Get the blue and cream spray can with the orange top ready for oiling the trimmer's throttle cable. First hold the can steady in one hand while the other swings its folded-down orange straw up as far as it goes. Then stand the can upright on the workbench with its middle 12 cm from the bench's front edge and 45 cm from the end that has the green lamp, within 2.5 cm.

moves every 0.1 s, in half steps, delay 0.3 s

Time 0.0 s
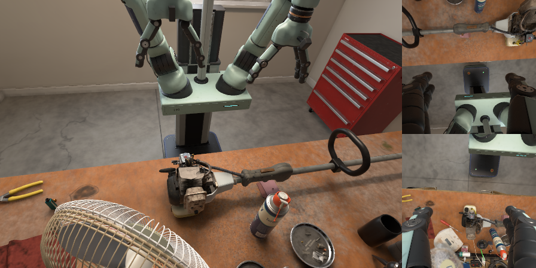C545 R485575401500600500598500521152t500408677i515590678m485590678e441537471 L572587408500600500402500479152t500592677i515409678m485409678e594537492

hold
R507504493500502500500t500504500i500497500m500497500
R520510478498506498500t500507500i500493500m500493500
R536518461497520494500t500510500i500490500m500490500
R550526447493540487500t500510500i500490500m500490500e518504476
R556530441490554481500t500509500i500490500m500490500e523500486
R558528439490560477500t500507500i500489500m500489500e524496496
R556528439490564475500t500506499i500490499m500490499e524496498
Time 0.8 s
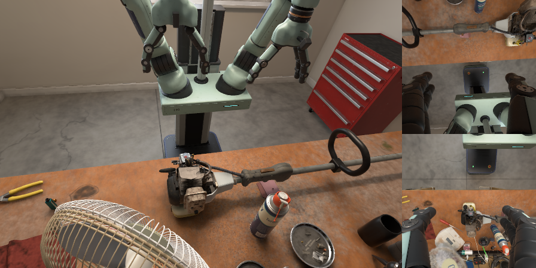C545 R491578395503600498599497511142t500417677i515581679m485581679e443538467 L572587408500600500402500479152t500592677i515409678m485409678e594537492

R559530435493568471500t500506499i500490499m500490499e526494501
R561534434495570467500t500506500i500497500m500496500e526496499
R563532432497570466500t500507500i500497500m500497500e521500492
R561532434500568464500t500501501i500495501m500495501e517504490
R561536434502568460500t500498500i500499500m500499500e514506485
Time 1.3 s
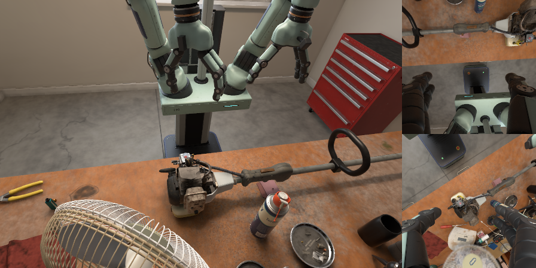C545 R506586378519597486587477456115t500428676i515566678m485566678e450538464 L572587408500600500402500479152t500592677i515409678m485409678e594537492

R561540434504568458500t500499500i500499500m500499500e512506483
R561546436509566455500t500503500e510508481
R558554437511564453500t500511500i500493500m500493500
R554562441513562451500t500503500i500500499m500501500
R552568445515562449500t500501500i500501500m500501500
